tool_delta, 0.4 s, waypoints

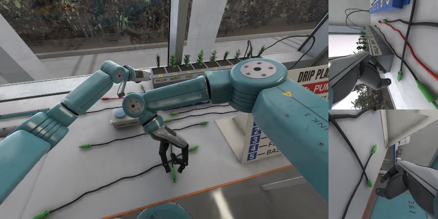R 30 390 94, -1 71 -71, 100 -4 -4, 10, tips 15 29 124, 16 65 125, 7 44 74. L -116 392 542, -15 71 69, -97 4 -25, 10, tips 15 -29 124, 15 -65 126, 6 -44 74. Base. Head 0 50. Camera 442, 0 77 64, 100 0 0

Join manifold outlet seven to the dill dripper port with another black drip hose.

R504493497500500500500t500500500i500499500m500500500 L495505505499500500499t500500500i500500500m500500500 B500500500
